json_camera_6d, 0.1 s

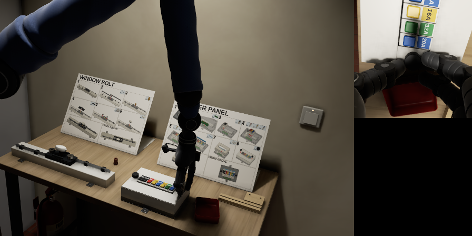R 19 246 1308, -8 91 41, 31 -37 88, 19, tips 0 -22 176, 15 20 178, -15 18 177. Base. Camera 829, 9 -91 -40
{"arm": {"position": [0.019, 0.246, 1.308], "rotation": [-0.947, -0.199, 0.253, 0.312, -0.367, 0.876], "gripper": 0.019, "thumb": [0.000, -0.022, 0.176], "index": [0.015, 0.020, 0.178], "middle": [-0.015, 0.018, 0.177]}, "base": [0.000, 0.000, 0.000]}

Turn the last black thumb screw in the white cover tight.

{"arm": {"position": [0.019, 0.246, 1.308], "rotation": [-0.947, -0.199, 0.253, 0.312, -0.367, 0.876], "gripper": 0.000, "thumb": [0.000, -0.003, 0.169], "index": [0.015, 0.006, 0.173], "middle": [-0.015, 0.005, 0.173]}, "base": [0.000, 0.000, 0.000]}
